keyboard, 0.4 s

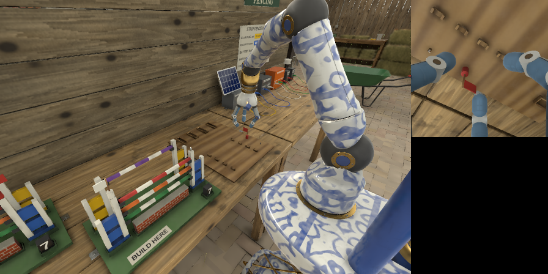R 180 422 809, -1 100 0, -79 -1 61, 55, tips 0 -36 147, 31 18 147, -30 18 147. Base. Camera 1407, 0 53 85, 100 0 0

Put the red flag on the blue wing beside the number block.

> d30 f33 w53 k1 e4
